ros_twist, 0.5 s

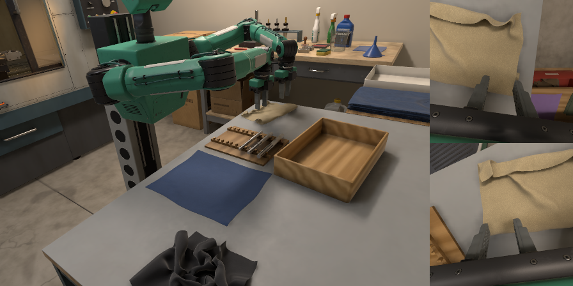R 462 207 70, 0 -1 -100, 30 95 -1, 38. L 516 371 70, 1 0 -100, 29 96 0, 38. Base. Camera 858 -877 514, -45 76 -48, 87 48 -6

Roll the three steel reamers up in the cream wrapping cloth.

right_twist: {linear: {x: 0.016, y: 0.000, z: -0.046}, angular: {x: -0.01, y: 0.01, z: -0.09}}
right_gripper: {position: 0.038}
left_twist: {linear: {x: 0.022, y: -0.001, z: -0.046}, angular: {x: -0.01, y: 0.01, z: -0.08}}
left_gripper: {position: 0.038}
cmd_vel: {linear: {x: 0.000, y: 0.000}, angular: {z: 0.000}}
